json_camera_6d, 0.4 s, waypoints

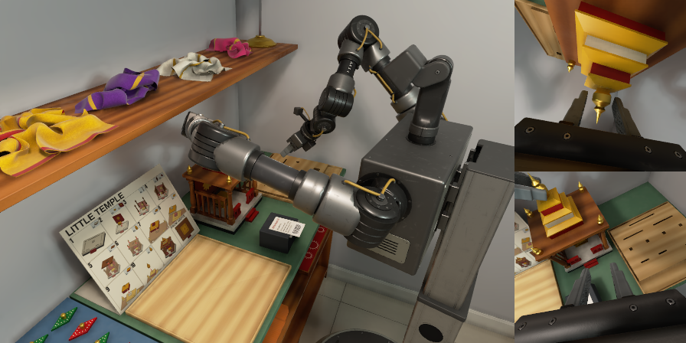R 110 -73 1252, -49 45 74, 64 -39 66, 34. L -133 -114 1298, 30 11 95, -93 -18 32, 43. Base. Camera 884, 0 -86 -51
{"right": {"position": [0.110, -0.073, 1.252], "rotation": [-0.588, -0.803, 0.099, 0.642, -0.389, 0.661], "gripper": 0.034}, "left": {"position": [-0.133, -0.114, 1.298], "rotation": [-0.208, 0.977, -0.048, -0.930, -0.182, 0.320], "gripper": 0.043}, "base": [0.000, 0.000, 0.000]}

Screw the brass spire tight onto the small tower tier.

{"right": {"position": [0.110, -0.073, 1.252], "rotation": [-0.588, -0.803, 0.099, 0.642, -0.389, 0.661], "gripper": 0.034}, "left": {"position": [-0.133, -0.115, 1.299], "rotation": [-0.029, 0.996, -0.083, -0.999, -0.025, 0.047], "gripper": 0.043}, "base": [0.000, 0.000, 0.000]}
